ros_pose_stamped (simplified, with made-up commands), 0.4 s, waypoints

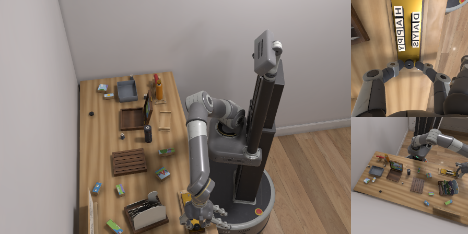R 176 628 50, 0 0 -100, -97 -24 0, 28, tips 0 -27 175, 30 124 157, 0 25 178, -30 125 157. Base. Camera 175 1389 1433, 9 -70 -71, -99 -14 1
pose: {position: {x: 0.1765, y: 0.6279, z: 0.0501}, orientation: {x: 0.789, y: -0.615, z: -0.002, w: 0.000}}
gripper: {position: 0.0282}
thumb: {thumb_x: 0.0000, thumb_y: -0.0266, thumb_z: 0.1753}
index: {index_x: 0.0303, index_y: 0.1243, index_z: 0.1569}
middle: {middle_x: 0.0000, middle_y: 0.0249, middle_z: 0.1778}
ring: {ring_x: -0.0303, ring_y: 0.1249, ring_z: 0.1567}
base: {forward: 0.0000, left: 0.0000, turn_left: 0.000}

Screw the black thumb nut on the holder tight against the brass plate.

pose: {position: {x: 0.1755, y: 0.6280, z: 0.0509}, orientation: {x: 0.787, y: -0.617, z: -0.002, w: 0.000}}
gripper: {position: 0.0202}
thumb: {thumb_x: 0.0000, thumb_y: -0.0247, thumb_z: 0.1753}
index: {index_x: 0.0303, index_y: 0.1244, index_z: 0.1568}
middle: {middle_x: 0.0000, middle_y: 0.0169, middle_z: 0.1769}
ring: {ring_x: -0.0303, ring_y: 0.1243, ring_z: 0.1573}
